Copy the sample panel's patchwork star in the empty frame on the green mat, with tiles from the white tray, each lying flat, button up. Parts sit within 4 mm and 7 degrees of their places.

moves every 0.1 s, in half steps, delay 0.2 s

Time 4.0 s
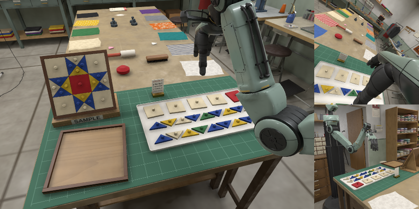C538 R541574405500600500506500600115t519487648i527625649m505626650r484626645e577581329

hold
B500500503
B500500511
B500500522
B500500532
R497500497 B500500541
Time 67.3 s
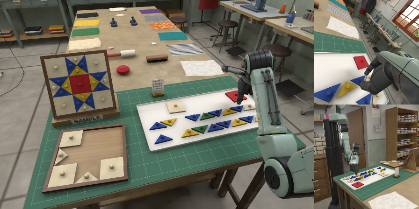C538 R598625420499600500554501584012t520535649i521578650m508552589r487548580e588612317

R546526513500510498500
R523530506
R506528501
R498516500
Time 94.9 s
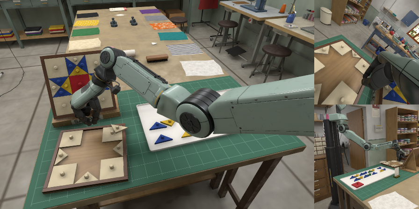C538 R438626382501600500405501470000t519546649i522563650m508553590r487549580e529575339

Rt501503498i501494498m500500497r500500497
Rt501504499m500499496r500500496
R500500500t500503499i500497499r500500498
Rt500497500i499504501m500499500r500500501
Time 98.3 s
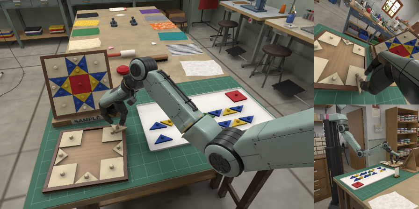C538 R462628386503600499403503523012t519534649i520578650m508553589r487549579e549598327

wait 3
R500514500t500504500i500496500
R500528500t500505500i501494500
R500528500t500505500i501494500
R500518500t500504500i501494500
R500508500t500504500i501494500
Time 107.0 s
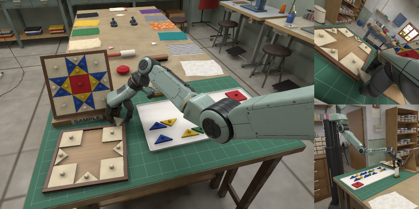C538 R462639399492600498403492478027t520524648i520587650m508552589r486549580e547586343

Rt500503500i501495500
Rt500504500i500499500
Rt500502500i500497499
Rt500506499i500493498m500500497r500500497
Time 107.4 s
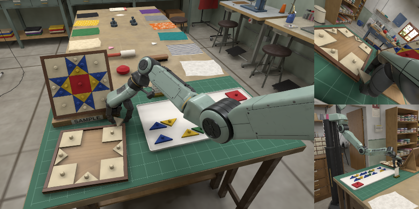C538 R462639399492600498403492478022t520526648i520582650m508552589r486549580e547586343

Rt500509498i501489497m500500496
Ri501491498r500500496
Rt501510498i502490498m500500496r500500497
Ri501491498m500500496r500500497
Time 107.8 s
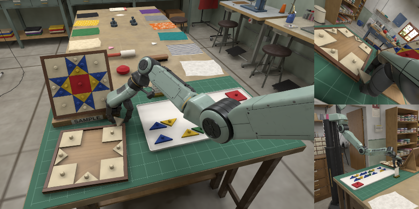C538 R462639399492600498403492478020t520527648i520581650m508552587r486549577e547586343

Rm500500496r500500497
Rm500500496r500501497
Rm500500496r500501497
hold
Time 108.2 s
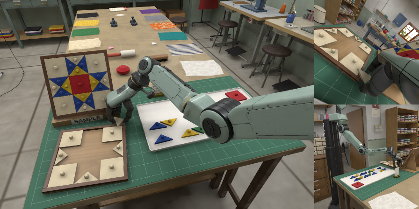C538 R462639399492600498403492478020t520528648i520581650m508552582r486549573e547586343

Rm500501497r500501497
R500494500
R500488498
R500484498m500501499r500501498
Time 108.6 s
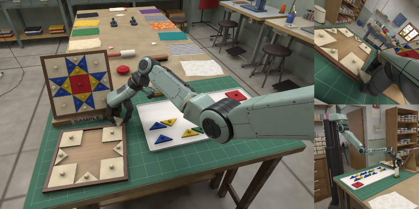C538 R462639399492600498403492478020t520528648i520581650m508553577r486550570e547586343

R502482499
R502478499
R502474499
R502468499501500496500
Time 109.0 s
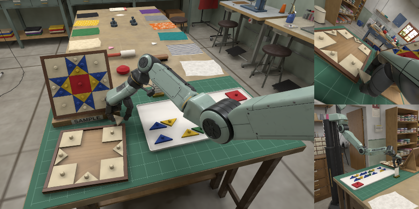C538 R463635399492600499403492478021t520528648i520581650m508554576r486552567e547587343

R508462502503502495500
R529460509504506493500
R552464517504510493500
R568476525503512495500
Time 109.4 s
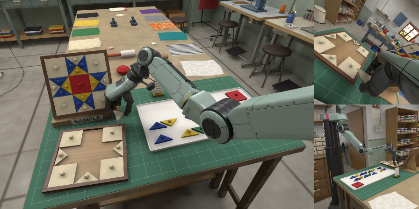C538 R464628399494600500402494479021t520528648i520581650m508554576r486552567e547586343

R578490527501514494500
R582496528504516493500
R580500527504516493500
R580502527504516493500
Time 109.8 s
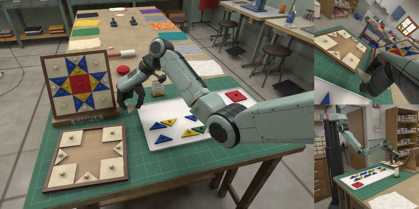C538 R478622404499600503401499488021t520528648i520581650m508554576r486552567e553591342

R582502528504516493500
R584500528504516493500
R582500528506516493500
R580502527506516493500
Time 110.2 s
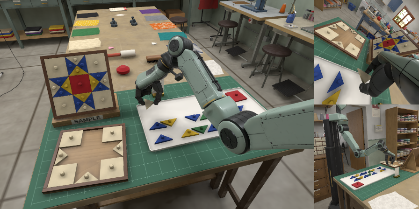C538 R497622410504600506400504501021t520528648i520581650m508554576r486552567e562595340

R580502527506516493500
R580506527506516493500
R576514527506514493500
R557528520506510493500
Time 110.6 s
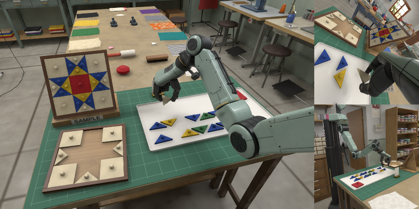C538 R515622416509599510401508514021t520528648i520581650m508554576r486552567e569599339

R535542510504506493500
R513540505504504493500
R500530500504502493500
R496516499503500495500
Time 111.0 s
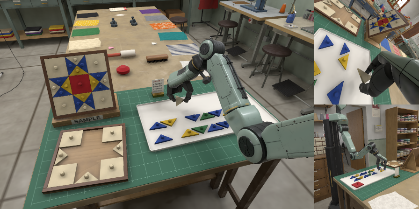C538 R528628420514598512403511522021t520528648i520581650m508554576r486552567e574602336

hold
hold
hold
R500500500
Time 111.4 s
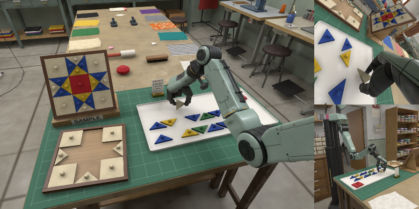C538 R528633421518597514404515523021t520528648i520581650m508554576r486552567e574602335

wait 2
R500510500
R500518500
R500518498
R500514498
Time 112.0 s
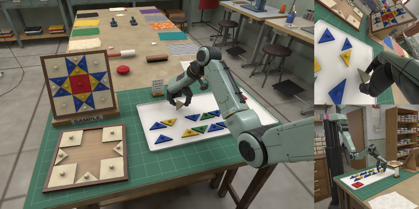C538 R529634421518597514404514523021t520528648i520581650m508554576r486552567e574603334

R500510500
R500506500
hold
hold
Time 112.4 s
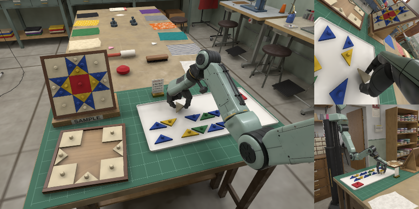C538 R529637421518597514404515523021t520528648i520581650m508554576r486552567e574603333

hold
Rt500505499i500495499
Rt501500500i500499500
Rt500499500i500501500
hold
Rt500499500i500501500
Ri500501500
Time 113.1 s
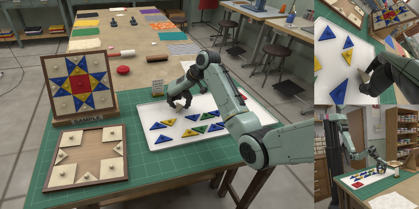C538 R529637421518597514404514523023t520526648i520582650m508554576r486552567e574603333

Rt500495500i500505500m500500501r500500501
Rt500492500i500510500m500499506r500498506
Rt500494500m500499507
Rm500500507r500499506
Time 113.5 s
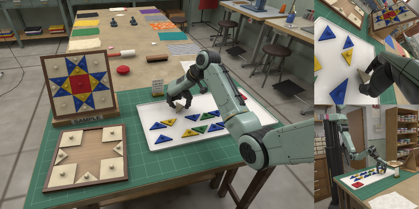C538 R529637421518597514404514523026t520525648i520584650m508554576r486552567e574603333

Ri500503500m500500507r500499506
Ri499502500m500499506r500499506
hold
Rm500500502
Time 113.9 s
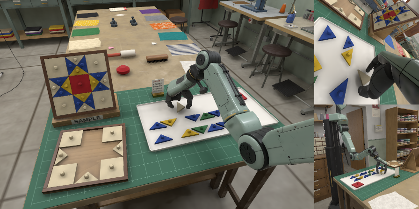C538 R529637421518597514404514523035t520519648i520593650m508553585r486549575e574603333

R500498500
R500494500r500500501
R502488500500500502500
R502478500496500507500
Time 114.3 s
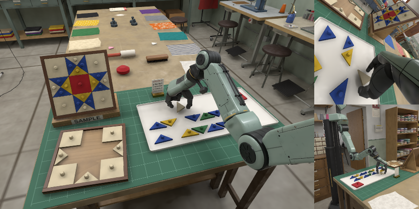C538 R529637421518597514404514523036t520518648i519594650m508553589r486549579e574603333

R501472502491500510500
R501470502489500512500t499500500
R497474505489500512500
R486480505489502512500
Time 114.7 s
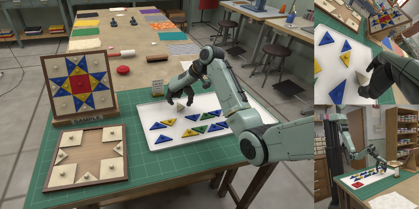C538 R529632421512599510403510522036t520518648i519594650m508553589r486549580e575602335

R480488506491502512500
R482496506491502512500
R488498505493502511500
R495498503497502505500
